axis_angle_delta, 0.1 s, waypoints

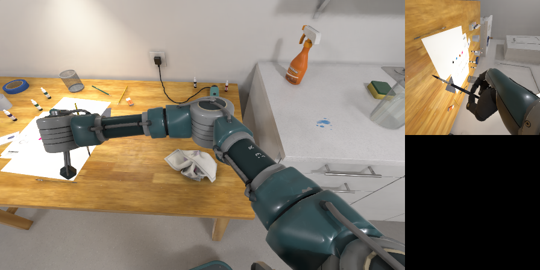R 614 236 195, 72 -28 -64, 36 93 -1, 0, tips 18 36 107, 19 53 108, 7 44 67, -10 41 60, -22 41 54. Base. Head -17 50. Camera 128 -22 615, 61 -19 -77, -29 -96 0

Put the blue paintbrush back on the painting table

position: -1.4 -1.4 -1.2; rotation: 0.11 0.64 0.76 8.2; gripper: 0.0; thumb: 0.0 0.4 -0.2; index: 0.0 -0.3 -0.2; middle: 0.0 0.0 0.0; ring: 0.0 0.0 0.0; little: 0.0 0.0 0.0
base: 0.0 -0.1 0.0
head: 0.6 0.1
